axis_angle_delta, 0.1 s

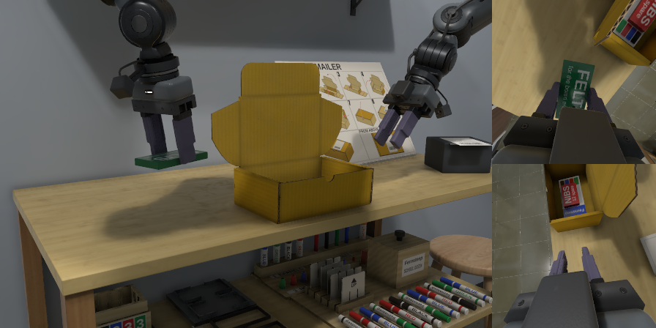R 310 -214 109, -1 62 -79, 100 0 -1, 31. L 375 232 114, 8 -19 -98, -93 -37 0, 54. Base. Camera -326 535 254, 83 -52 -21, -54 -84 0

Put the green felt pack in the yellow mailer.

right position: 0.0 0.0 0.0
left position: -4.9 -2.8 0.0; rotation: 0.00 0.00 -1.00 9.0; gripper: 5.2
base: 0.0 0.0 0.0
